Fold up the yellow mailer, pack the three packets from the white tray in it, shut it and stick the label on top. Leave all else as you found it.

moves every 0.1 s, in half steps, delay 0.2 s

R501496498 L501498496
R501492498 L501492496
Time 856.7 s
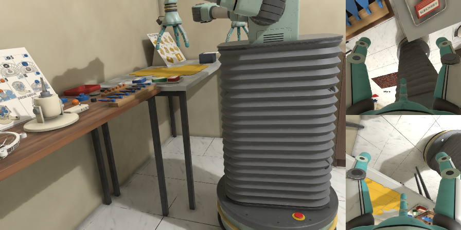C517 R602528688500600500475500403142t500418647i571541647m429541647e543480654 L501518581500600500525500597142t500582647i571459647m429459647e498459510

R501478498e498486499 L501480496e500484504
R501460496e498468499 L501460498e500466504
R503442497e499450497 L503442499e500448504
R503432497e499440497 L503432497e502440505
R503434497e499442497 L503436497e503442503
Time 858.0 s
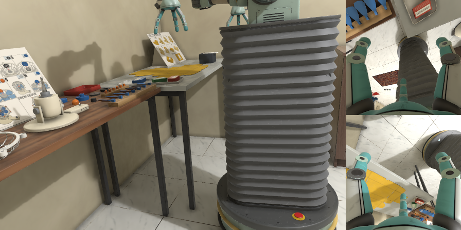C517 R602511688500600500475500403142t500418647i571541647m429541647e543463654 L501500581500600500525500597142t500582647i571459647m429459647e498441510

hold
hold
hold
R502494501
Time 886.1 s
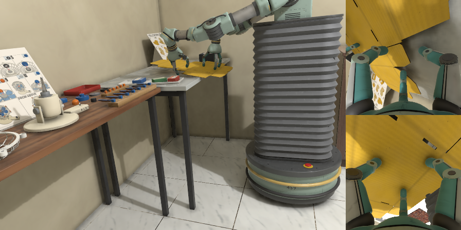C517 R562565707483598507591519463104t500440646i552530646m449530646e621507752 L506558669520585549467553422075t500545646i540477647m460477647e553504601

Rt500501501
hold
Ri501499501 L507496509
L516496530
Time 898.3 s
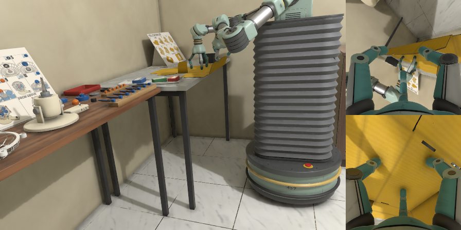C517 R541565716501600499592499460106t500439647i553530647m448529647e607502740 L567544655513570570459568439075t500545646i540477646m460477647e571518546

Ri493495501 L455536517
hold
Rt500502500 L492506505498500499500
Ri493494501
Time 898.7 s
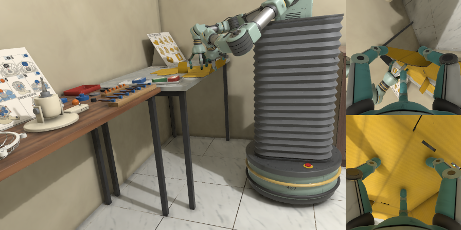C517 R541565716501600500592499460106t500439647i553531647m448531646e607502740 L559553656524564573479577440075t500545646i540477646m460477647e571521548

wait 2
Ri492494501
hold
L501498503
Ri492493501m502505501 L503498503
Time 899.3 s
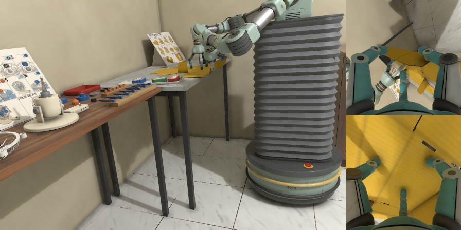C517 R541565716501600500592499460106t500439646i553531646m448531646e607502740 L558554656525564572479577439075t500545646i540477646m460477647e571521549

Rt500502500
hold
Rm503505501 L501498503
Ri492493501
hold
Ri491493501 L492494505
L468486516
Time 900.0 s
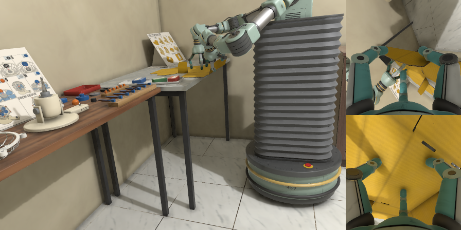C517 R541565717501600500592499460105t500440646i553531646m448531646e607502740 L559553656525564572479576439075t500545646i540477646m460477647e571521549

Ri491493502 L447476531
Rm503504502 L435474546
L441472559
L456474571
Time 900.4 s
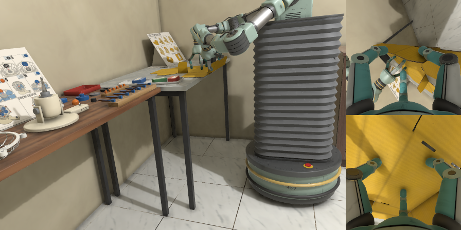C517 R541565717501600500592499460105t500441646i553530647m448530647e607502740 L552551660525564572479577439075t500546647i540477646m460477647e567519554

Rt500499500 L476476581
L501480586
Rm503505500 L524486584
L544494575
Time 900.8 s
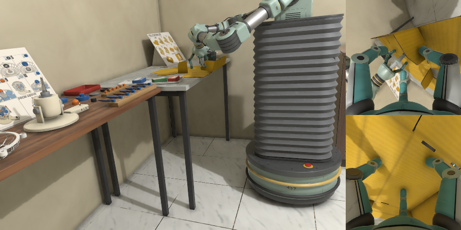C517 R541565717501600499592499460104t500441646i553530647m448530647e607502740 L546547672525564572479577439076t500546647i540477646m460477647e562518566

L561504564e506526545
Ri490493501m503504500 L574514547
Rt500499500 L574520535
L559518518
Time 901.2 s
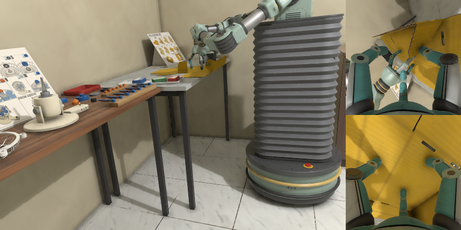C517 R541565717501600500592499460105t500440646i553530647m448530647e607502740 L555547683525565572479576439076t500546647i540477646m460477647e562521575

L540512509
L520506503
hold
Rm504505501
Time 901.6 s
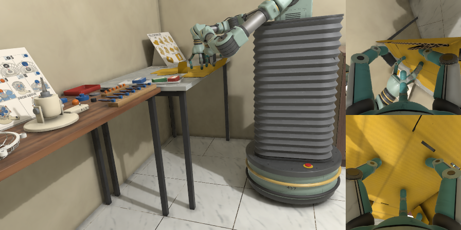C517 R541565717501600500592499460105t500440646i552530647m447530646e607502740 L563550685524564572479576439075t500546646i540477646m460477647e564524575

L494494498
L475480493
L455462483
Rm505505501 L444442472
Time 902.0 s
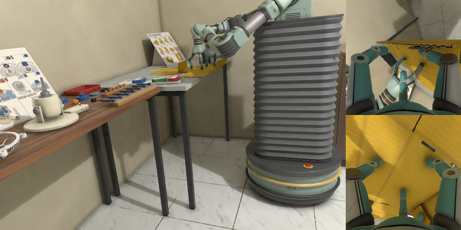C517 R541565717501600500592499460105t500440646i552530647m447530646e607502740 L562549685525564572479576439075t500545646i540477646m460477647e563524575

L447424459
L462408443
Rt500499501 L478408440
L491434456
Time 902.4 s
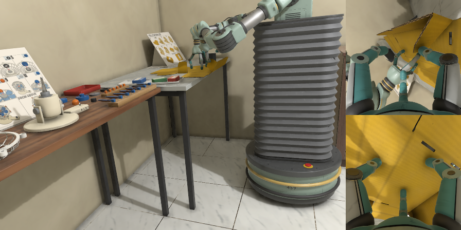C517 R541565717501600500592499460105t500440646i552530647m447530646e607502740 L553539679524564572479576439075t500545646i540477646m460477647e559516571

Ri491492500
hold
Rt500499500
hold
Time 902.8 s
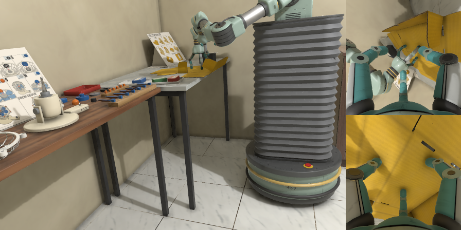C517 R541565717500600500592500460104t500440647i552529646m447530646e607502740 L552530673524564572479576439075t500545646i540477646m460477647e557510566

Ri492494501m505504501
hold
Rt500498499 L498502493499500508500
Rm506504501 L490508470492504531500
Ri492495502 L482514446487510557500
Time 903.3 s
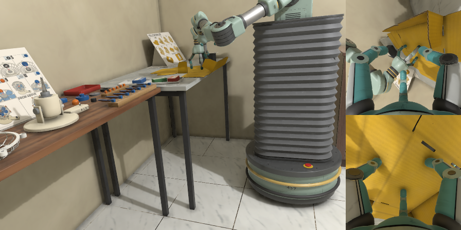C517 R541565717500600500592500460104t500440647i551529646m447530646e607502740 L552530673524564572479576439075t500545646i540477646m460477647e557510566

Rt500501500 L476518429482514575500
L474520422481514583500
Ri492495502 L472520421479514584500e522500442
L474524422477514583500
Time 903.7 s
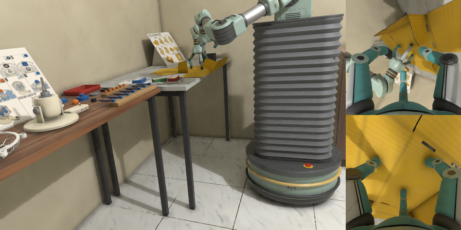C517 R541565716501600499592499460105t500439646i552529646m448531647e607502740 L549533665507574567455562436075t500545646i540477646m460477647e559507558

L480534428468516578500
L489548434461518575500
L494556438453518572500
Rm505503501 L497562441452516570500
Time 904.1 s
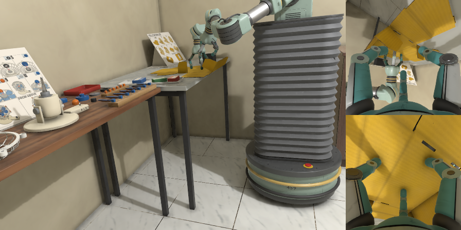C517 R541565716501600500592499460104t500439646i552529647m448530647e607502740 L544538651476579557428525435075t500545646i540477646m460477647e563509550

Ri493496501 L495566445455512562500
L494574453462508550500
L491586469473500531500
L484592485484492513500
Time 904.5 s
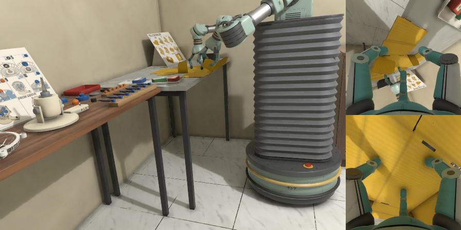C517 R541565716501600500592499460104t500439646i552529647m448530647e607502740 L542549641450577539422480441075t500545646i540477646m460477647e566514549

L472578500493488502500
Ri493497501 L460556510496486499500
L445528520499486497500
L447512522501486498500
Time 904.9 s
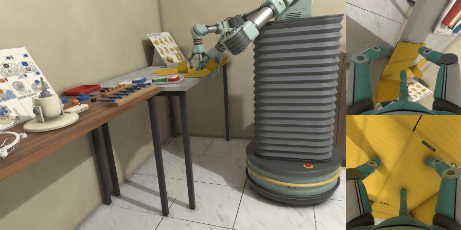C517 R541565716501600500592499460104t500439646i552529647m448530647e607502740 L538563638443576530426467441075t500545646i540477646m460477647e570521551

L461500517
L481498510
L494498504500498500500
L499498502
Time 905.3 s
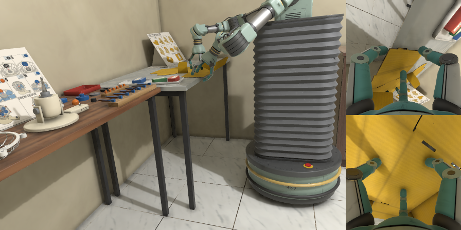C517 R541565716501600499592499460104t500440646i552530646m448530647e607502740 L531565641441577526430468436075t500545646i540477646m460477647e568521555

hold
Ri493497501
L502478501499500502500
Rm504503501 L504452500500500504500
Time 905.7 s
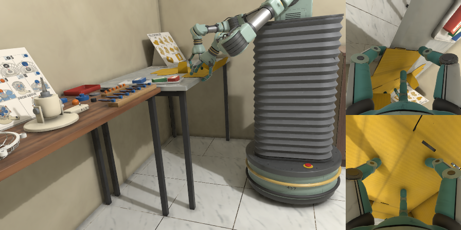C517 R541565716501600499592499460104t500440646i552530646m448530647e607502740 L530565641441577526430468436075t500545646i540477646m460477647e568522556

Ri494498501 L506428502502500505500
Ri494498502 L507418503502500505500
L508418512502500505500
L509418521502500505500
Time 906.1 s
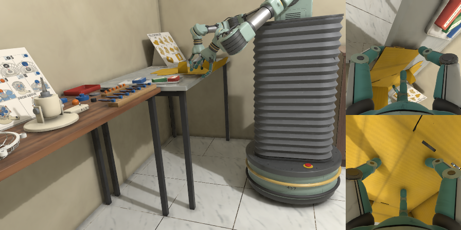C517 R541565716501600499592499461104t500440646i552530646m448530647e607502740 L531556641439575527431467436075t500545646i540477646m460477647e566519556

Rm504502501 L510420530502500505500
L512420535502500505500
L513426544502500505500
L514432553502500505500i498501501
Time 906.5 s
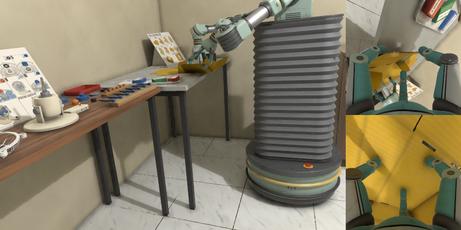C517 R541565716501600500592499461104t500440646i552530647m448530647e607502740 L532544644437573528432466435076t500545646i541477646m460477647e562515560

L515438561502500505500
Ri494499501 L516444564502500507500i497501500
L517450568503500510500i496501500
L517460573506500513500i496501500
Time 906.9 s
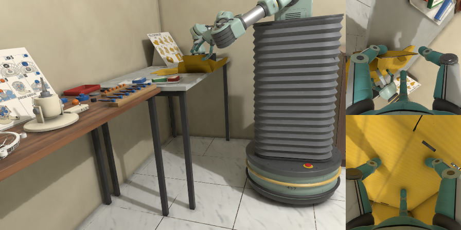C517 R541565716501600500592499461104t500440646i552530647m448530647e607502740 L534533653435570529433465435077t500545646i542477647m460477647e557512571

Ri495499501 L518468575506500517500i496500500
L520474578507500520500
L518484582507498520500
L514496582509500516500
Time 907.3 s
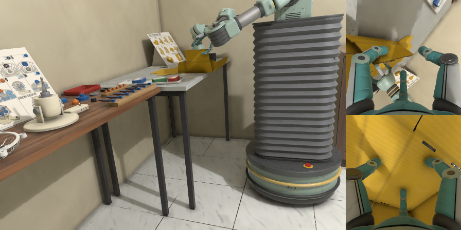C517 R541565716501600500592499461104t500440646i552530647m448530647e607502740 L537527665429564531436461434075t500545646i539478647m460477647e556512585

L510502570506500511500
L505504549503500508500
L498492512500500500500i499499499
L489478472495500490500i500499499
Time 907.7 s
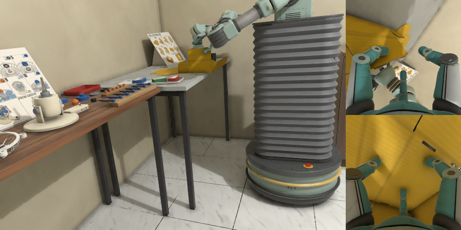C517 R541565716501600499592499461104t500440646i552530647m448530647e607502740 L538527677425557533439459432074t500545646i538478647m460477647e557514596

L479460436493500480500
Ri496499501 L475450413489500472500i501499500
L479456426490500477500
L488472453
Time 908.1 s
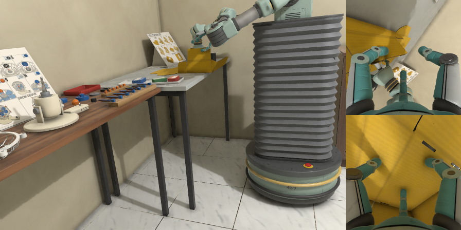C517 R541565716501600499592499461104t500440646i552530646m448530647e607502740 L536522670430564531436462434075t500545646i538477646m460477647e554510590

hold
Rt500500501m504501501 Li501500500
hold
Rt500501501i496500502
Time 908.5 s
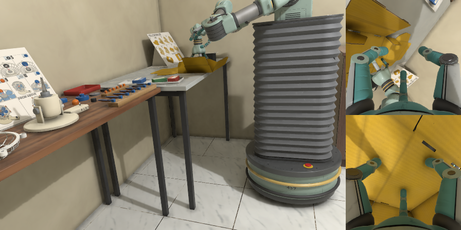C517 R541565716501600499592499461104t500440647i552530646m448530647e607502740 L534519664434569529433464435075t500545646i539477646m460477647e552505586

hold
Lt500502500i502499500m499499500
R509498499 L499470502t500510500i509495500m492495500
R508464501t500501500i496499501m504500501 L501434503t500515500i513493500m488493500
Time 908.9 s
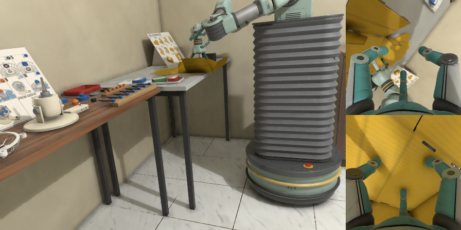C517 R541565716501600500592499461104t500440647i552530647m448530647e607502740 L534519664434569529433464435076t500546646i540477646m460477647e552505586

R508442512495512502500t500510499i491496500m509495500 L515444512488510493500
R506428530490530505500t500511499i493495499m508494499 L539492526470526484500
R507442550481552506500t500509499i492494499m508493499 L558548544454542476500i502499500
R506462564477568504500t500506500i497497499m504497500 L566580564445554470500e513522584
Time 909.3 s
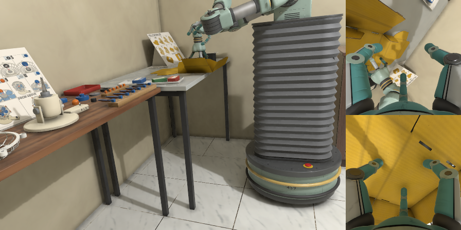C517 R542558718500600498590499456088t500448647i544526647m455527647e608498743 L535513665437573528429462440103t500560647i552471646m449470647e549495588

R504476574471578502500t500495500i497498499m503498500 L562590584444560466500e525544604
R503484576470582501500t500512498i479488495m521488495 L556592600445564464500e535550620
R502486578468582499500t500503500i497499500m503498500 L548594599450568462500e546558620
R503484576467582496500i504503501m496502501 L539598588455570460500e556566611
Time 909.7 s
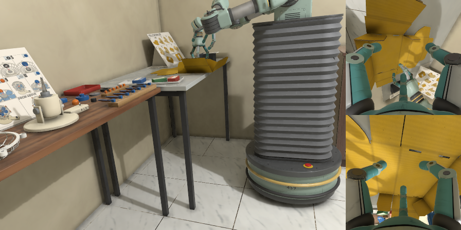C517 R542554729495599484565491425071t500452646i535520645m464521646e614496751 L546527677460590519409464478104t500560646i552470646m448470647e552499603

R503484576466580494500 L528614562463572456500e565582589
R506486575464580488500 L516630536468572456500e570588574
R508490576463578484500i502501500 L507634515476558463500e570588552
R506492573460576481500 L503626503484540475500
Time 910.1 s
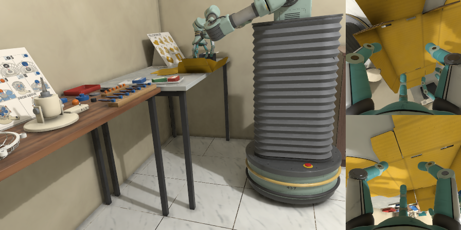C517 R542552741488595470525473407074t500455647i539523646m461522647e620495757 L552546690488599506403487522104t500560646i552470646m448470647e561510619

R508492576461574479500 L503600497
R508492574461574479500 L502570494
R507504554470558484500 L502540494503502508500
R503520525482534491500 L504516495508502518500
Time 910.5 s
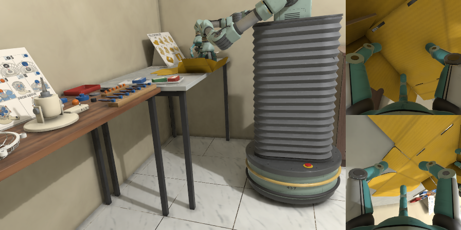C517 R542551754482588455481453414075t500454647i539523646m461522647e620494757 L552564690501600500408501540104t500560646i552470646m448470647e569520624

R500534500 L507510494512500526500
R496542488 L507510492512500530500
R498534489 L505510493510500525500i499501501m499500501
L503512493507500515500m498500501
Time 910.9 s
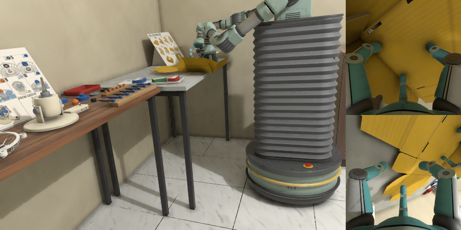C517 R542555757479585451466447422075t500454647i539523646m461522647e618496754 L553564691489599505409488540105t500561646i553469646m449470646e571524621

Lt500499500m498500501
Li499502502
Li498502502
Lm497501501
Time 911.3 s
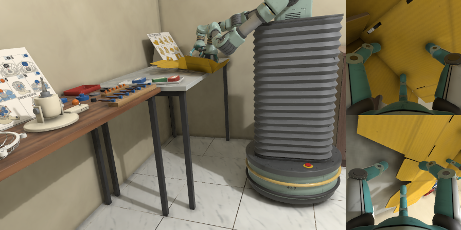C517 R542558756479585451466447422075t500454647i539523646m461522647e617497753 L553564690483598508410482540105t500561646i553469646m449470646e571526619

hold
hold
R498498499 Lt500499501
Li498503501
hold
